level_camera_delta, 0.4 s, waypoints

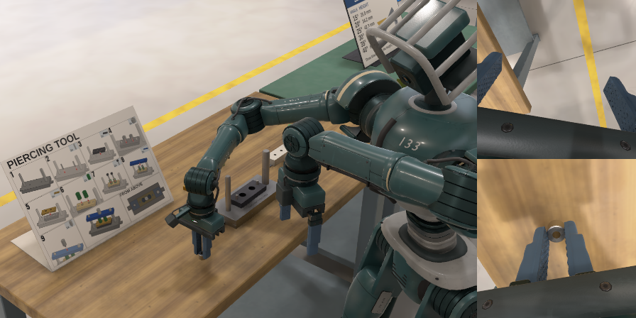R -91 1010 1256, -1 100 0, -78 0 62, 18. L 117 753 1000, 0 100 0, 37 0 -93, 110. Base. Camera 1052, 0 51 86, 100 0 0

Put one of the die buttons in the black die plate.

R602462617500500500482 L500500500
